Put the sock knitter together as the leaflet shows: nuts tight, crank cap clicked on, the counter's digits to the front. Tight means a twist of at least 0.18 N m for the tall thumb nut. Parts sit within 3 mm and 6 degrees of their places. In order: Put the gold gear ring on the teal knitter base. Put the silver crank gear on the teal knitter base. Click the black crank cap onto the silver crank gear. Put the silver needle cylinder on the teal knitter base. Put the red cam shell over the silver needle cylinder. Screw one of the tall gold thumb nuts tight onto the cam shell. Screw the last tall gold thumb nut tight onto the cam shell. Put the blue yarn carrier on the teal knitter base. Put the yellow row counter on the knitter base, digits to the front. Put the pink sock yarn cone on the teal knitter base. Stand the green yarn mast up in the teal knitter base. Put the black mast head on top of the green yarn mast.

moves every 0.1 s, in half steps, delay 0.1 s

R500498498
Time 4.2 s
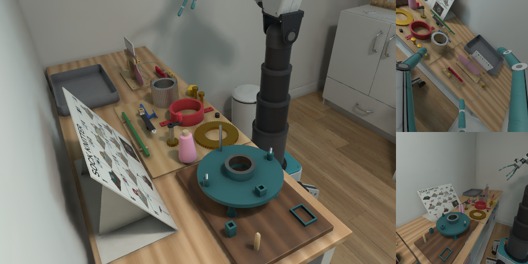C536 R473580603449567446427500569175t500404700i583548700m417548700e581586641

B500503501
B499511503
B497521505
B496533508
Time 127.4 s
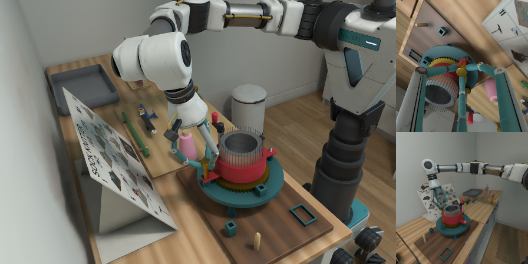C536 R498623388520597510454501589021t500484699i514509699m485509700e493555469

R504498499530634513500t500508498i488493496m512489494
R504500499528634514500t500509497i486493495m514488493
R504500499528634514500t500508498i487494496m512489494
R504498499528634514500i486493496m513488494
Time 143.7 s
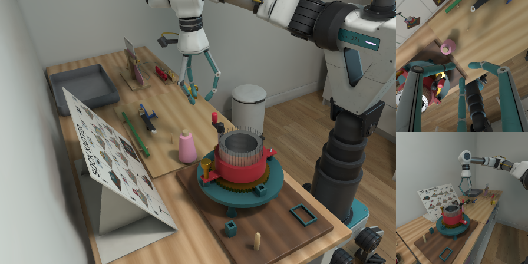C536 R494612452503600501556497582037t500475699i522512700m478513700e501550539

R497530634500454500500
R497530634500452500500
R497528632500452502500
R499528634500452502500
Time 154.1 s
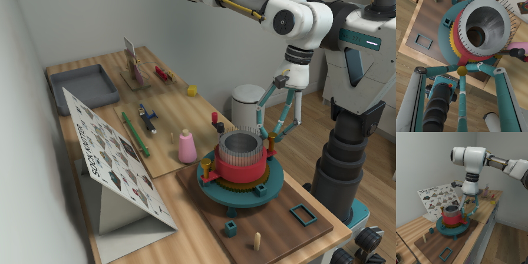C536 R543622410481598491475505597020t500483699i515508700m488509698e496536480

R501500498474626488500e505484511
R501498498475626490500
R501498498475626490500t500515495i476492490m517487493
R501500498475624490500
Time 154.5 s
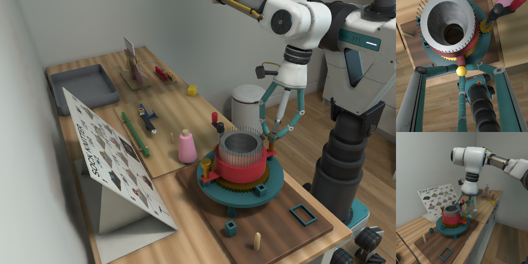C536 R543622411481598491548518586020t500482699i514508699m487507697e497533480

R501500498472624488500
R502498500472624488500i478491492m519488493e507482513
R501498498472626488500
R503498497474626488500t500516495i481490493m521489493
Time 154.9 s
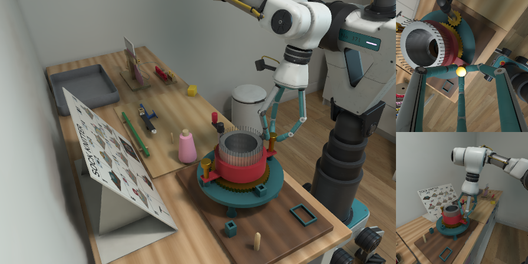C536 R543622411481598490594521528020t500483699i512509697m485507698e499530481

R503500497474626488500i481489493m522488492e510480506
R501500498475618490500
R501498498482584492500
hold
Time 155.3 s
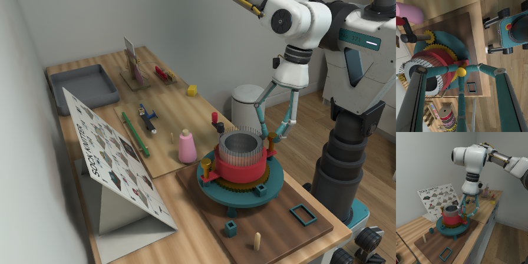C536 R543622411481598489589513456020t500483699i512509697m485507700e500526481

Ri482489493m523488490
R501500498
hold
Rt500511497i486492496m518491493
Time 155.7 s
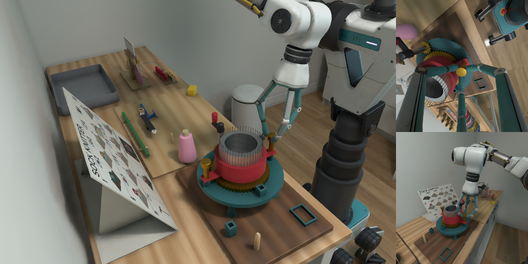C536 R543622410481598489583510445022t500482699i514509698m484508700e500526481

Rt500504499i495497499m506497498
Rt500499500i500501500m499500500
Rt500499500i501501500m499501500
Rt500498500i501501500m498501500
R504500499500500502500t500498500i501501500m498501500
R504498499t500498500i501501500m498501500
hold
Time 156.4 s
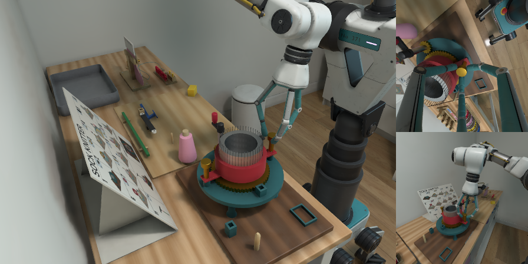C536 R543622410480597489583511446027t500480699i516511698m482510700e501526481

hold
R502494500t500499500i501500501m499501500
R502492500500492502500i502500501
R502492500507458504500t500499500i503500501
R504496499516418508500
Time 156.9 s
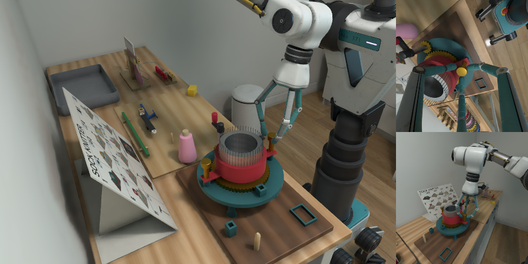C536 R543621410480597489585512448030t500478699i517511699m481511700e500526481

R502498500524390513500e488520503
R502498500526378514500
R504498499526376514500
R504498499526374512500e489522505
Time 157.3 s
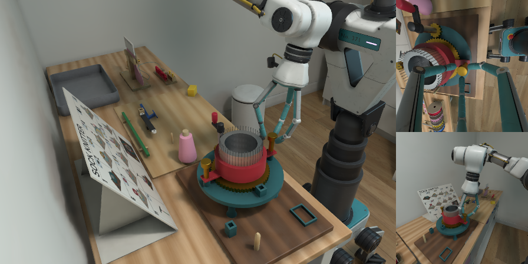C536 R543621410480597489597521509031t500478699i519511699m481511700e499529481

R502500500526374512500
R502498500526374512500
R504498499526374514500
R504498499526374514500e490520500
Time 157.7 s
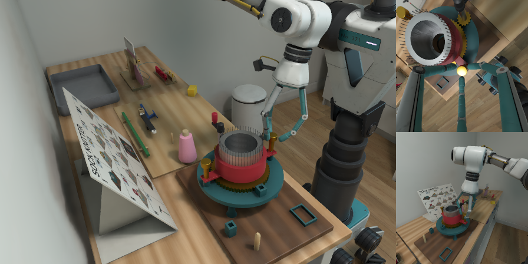C536 R543621410481598490562520576031t500478699i519511699m481511700e497533481

R503498497526374514500
R502498500526374514500
R502498500526374512500e492520502
R502498500526374512500
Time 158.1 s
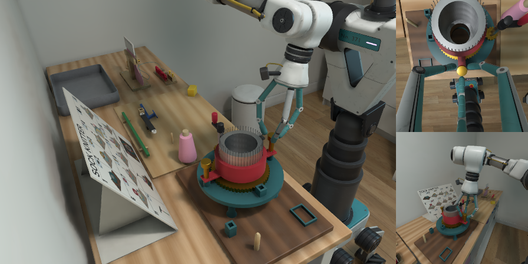C536 R543621410480598490492508599031t500478699i519511699m481511700e496536479

R502498500526376512500
R504500499526374512500e496516499
R504498499526374512500
R504498499526374512500
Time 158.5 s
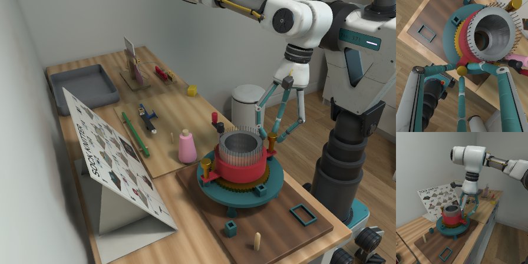C536 R543621410480598491426492567031t500478699i519511699m481511700e495538479

R504498499524374513500e497514503
R502500500524374513500
R502498500526374514500
R504498499526374514500
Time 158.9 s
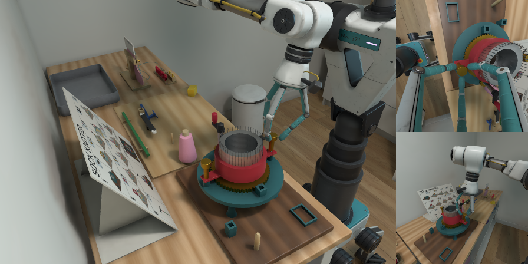C536 R543621410480598490402480497031t500478699i519511699m481511700e494541479

R504498499526374514500e494514501
R504498499526376512500
R502498500526376512500
R502498500526374514500e495512505
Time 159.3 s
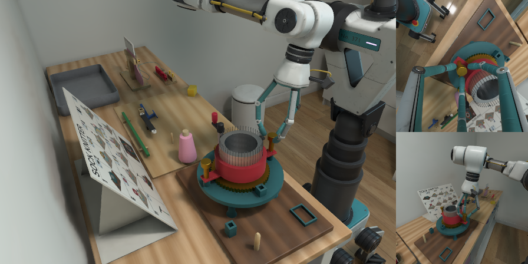C536 R543621410480597490433479429031t500478699i519511699m481511700e494543478

R502498500526374514500
R504498501526374514500
R504498501526374512500e496514507
R502500500526382512500
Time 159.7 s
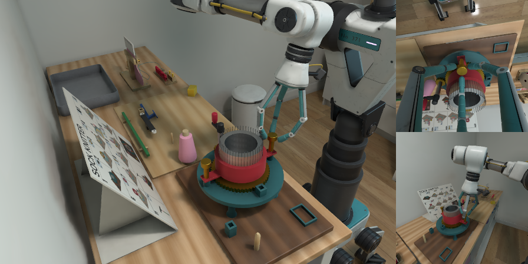C536 R543621410479597489501489401031t500478699i519511699m481511700e493545478

R502502500517416510500
R504506499510456506500
hold
hold
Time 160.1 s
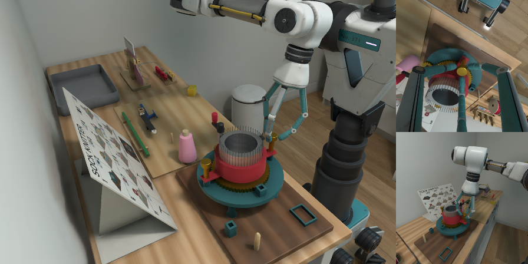C536 R543622410479597489546500411031t500478699i519511699m481511700e493546478

hold
hold
Rt500505500i496498500m506497499
Ri492495500
Rt500505500i497498500
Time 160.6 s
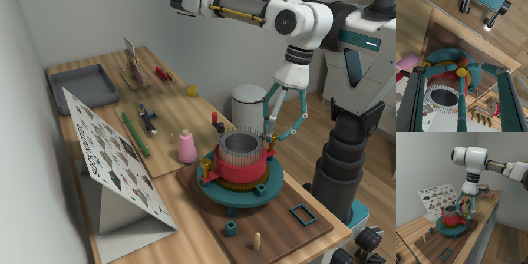C536 R543622410479597489546500411024t500482699i516509699m484509700e493546477

Rt500501500i501500500m501500500
Rt500505498i494497497m508496497
Rt500510497i487493496m514492495
Ri488493496
hold
R502498500495522497500
R502498500486562493500
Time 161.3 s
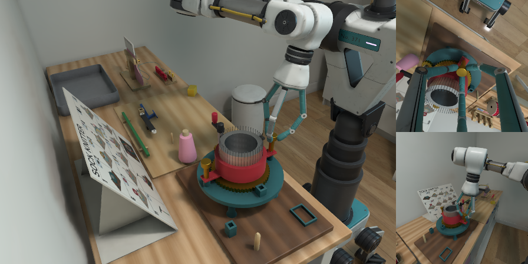C536 R543622410479597490546500411021t500483699i515509699m485509699e493546478

R504498499479598491500e501492506
R504498499474618488500
R504498499474626488500
R504498499474628486500e502490508
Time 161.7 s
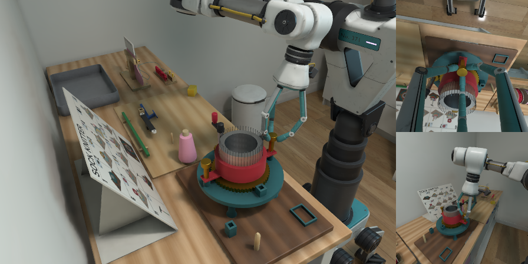C536 R543622410479597489491487401021t500484699i515508699m486509699e493545478

R503498497474628486500i486495495m512490495
R503498497472626488500t500507498m510490496
R503498497472626488500t500508497m511490495
R501498498472626488500t500510497i485493494m514489494e502490510
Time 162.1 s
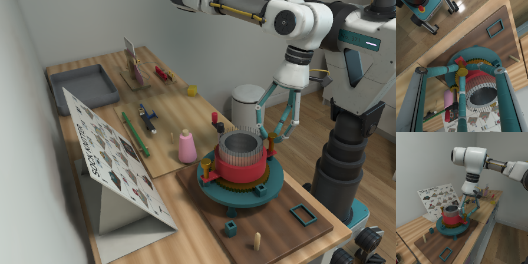C536 R543622411480597490425478437021t500484699i515509699m485509699e494543478

R501498498474626488500t500508498i487493495m512491495
R501498498474628488500
R502500500472628488500t500510497i485493494m513491495
R502500500472628488500t500508498i487494495m510492496e499494513
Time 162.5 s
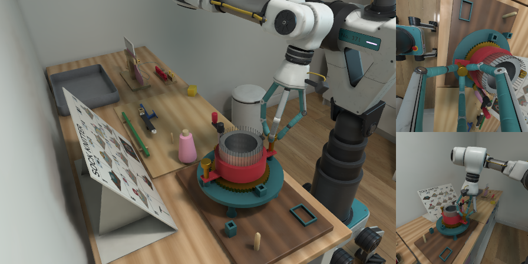C536 R543622410480598491402481509021t500483699i515509699m486508699e494541478

R502500500472626488500t500509498i486494495m511492496
R501498498472626488500t500510497i484493494m512491496e501486514
R501498498472626488500t500508497i486495495m509493497
R501498498472628488500t500510497i485494495m510492497
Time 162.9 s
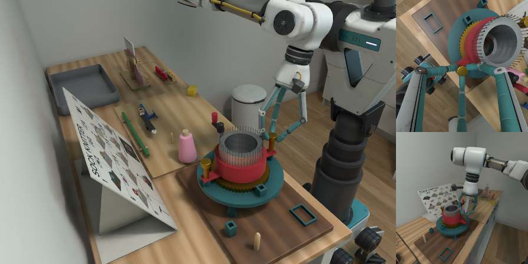C536 R543622410480598491435494575021t500483699i515508699m486508698e495539479

R502500500474628488500t500511497i483493494m512491496e501488512
R502500500474628488500t500513496i482492493m514490495
R502500500472626488500i482492493
R502500500472626488500e503486514
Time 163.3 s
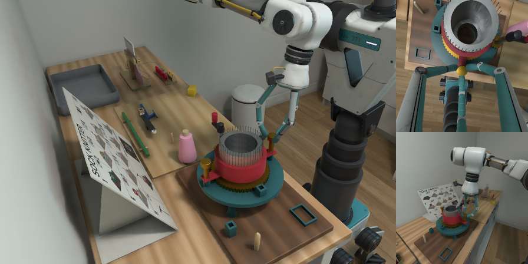C536 R543622410480598491505510599020t500483699i515508699m486508698e496536479

R502500500472626488500t500512496i484494494m512492496
R502500500474628488500t500513496i483493494m514491496
R502500500474628488500
R502500500472628488500m515491495e506484509
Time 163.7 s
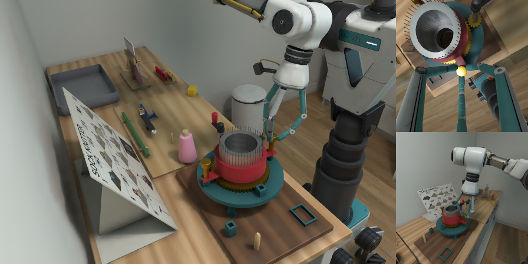C536 R543622410481598490572521566020t500483699i514508698m485507698e497534480

R504500499472626488500i484493495
R504500499472626488500
R503500497474626488500e504484507
R501500498474626488500t500514495i486492496m516491494
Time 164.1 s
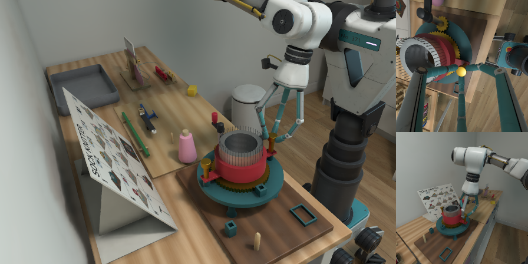C536 R543622411480597490598519496020t500483699i513508697m485508699e498531480

R501500498477604491500
R501500498486564495500
R502500500493528497500
Rt500513496i487491496m517490493
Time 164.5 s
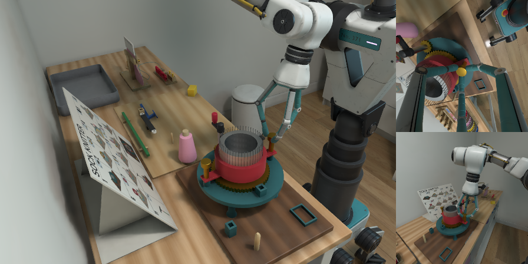C536 R543622410480597490582511443020t500483699i513509697m485508699e499529480

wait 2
Rt500507498i493495498m509495497
Rt500501500i499500500m499500500
Rt500499500i501500500
Rt500498500i501501500m499501500
Rt500498500i501501500m499501500
Rt500498500i501501500m498501500
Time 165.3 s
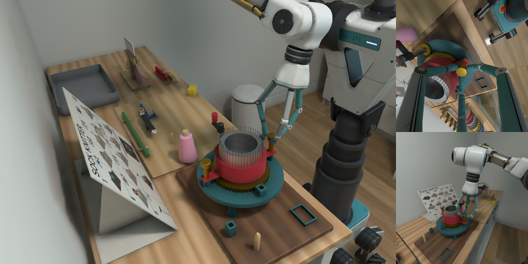C536 R543622410480597489581510442026t500480699i515511698m482510700e499529481

Ri501500500
Ri501500500
R504496499
R502494500m499501500
R502492500505478503500t500499500i502500501
R502494500512438507500e496508507
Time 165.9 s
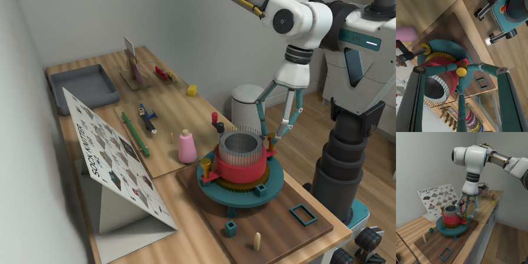C536 R543622410480597489582511444029t500479699i516511698m481511700e499529481

R504496499521400509500t500499500i503500501
R504498499526380512500
R501498498526374512500e490524502
R501498498526374514500t500499500
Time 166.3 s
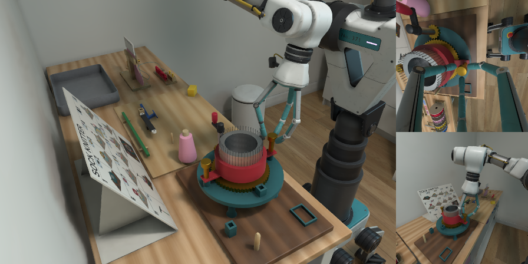C536 R543621410481598490598520506031t500478699i519510699m480511700e498532481

R502498500526374514500
R504500499526374514500e488520503
R504498499526372512500
R502498500526372512500
